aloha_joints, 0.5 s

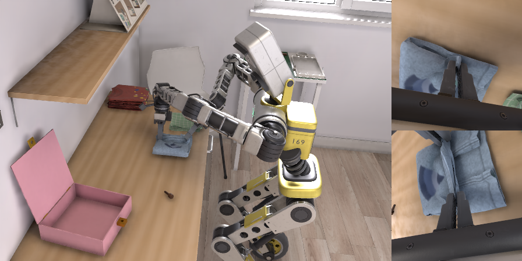R joints 93 58 -110 142 -143 50 -69, 378 -88 39, 53 47 -71, 5 -85 -52, 4. L joints 101 -17 -116 44 113 -88 61, 495 -70 35, -1 19 -98, 7 -98 -19, 6. Torso joints 233. Base. Camera 175 1403 1002, 9 -85 -53, -99 -15 6
[1.762, -0.304, -2.029, 0.774, 1.978, -1.527, 1.060, 0.06, 1.630, 1.004, -1.919, 2.479, -2.490, 0.875, -1.213, 0.04, 0.233, 0.000, 0.000, 0.000]

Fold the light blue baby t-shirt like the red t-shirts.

[1.811, -0.288, -2.058, 0.805, 2.023, -1.549, 1.052, 0.06, 1.648, 0.982, -1.898, 2.491, -2.468, 0.905, -1.198, 0.05, 0.231, 0.000, 0.000, 0.000]
